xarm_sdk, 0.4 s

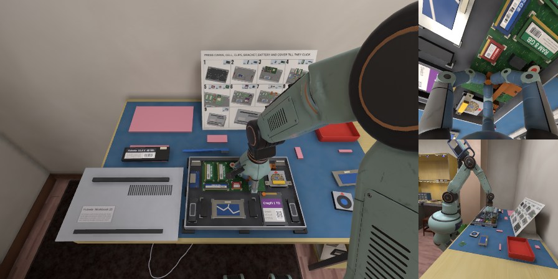R 367 73 21, 1 -1 -100, 100 -1 1, 9, tips 0 -14 132, 12 6 131, -10 6 131. Base. Head 0 52. Camera 50 210 649, 62 0 -79, 0 -100 0
arm.set_servo_cartesian([367.3, 73.0, 20.6, 179.5, 0.4, 89.7])
arm.set_gripper_position(57)
arm.move_thumb(0.0, -13.5, 132.0)
arm.move_index(11.6, 6.2, 130.8)
arm.move_middle(-10.1, 5.6, 131.0)
base.move(0.0, 0.0, 0.0)
head.move(0.0, 52.0)

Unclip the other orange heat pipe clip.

arm.set_servo_cartesian([366.3, 73.2, 16.6, 180.0, 0.4, 89.7])
arm.set_gripper_position(0)
arm.move_thumb(0.0, 4.6, 118.7)
arm.move_index(-9.3, -5.7, 112.1)
arm.move_middle(9.6, -5.5, 111.9)
base.move(0.1, 0.0, 0.0)
